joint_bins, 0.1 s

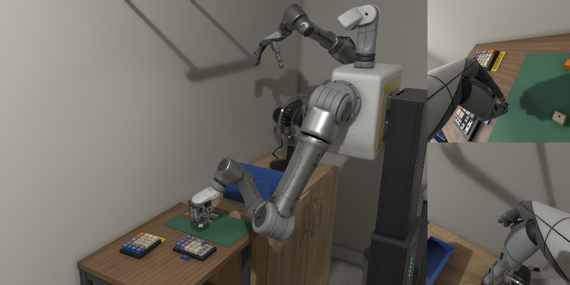R joints 76 77 -35 135 83 -101 76, 535 -257 1382, 0 0 -100, 100 -6 0, 104, tips 9 -10 133, 25 112 135, 7 113 135, -11 113 131. L joints 10 27 -40 108 -10 -99 93, 523 275 853, 1 -1 -100, -62 -79 1, 4, tips 16 -35 134, 17 -63 135, 7 -48 73, -11 -45 64. Torso joints 860. Base. Camera -365 1536 1647, 52 -80 -30, -83 -55 1

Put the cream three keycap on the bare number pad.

128 128 128 128 128 128 128 255 128 128 128 128 128 128 128 128 128 128 128 128 121 124 140 130 125 114 141 0 128 128 128 128 128 128 128 128 128 128 128 128 128 128 128 128
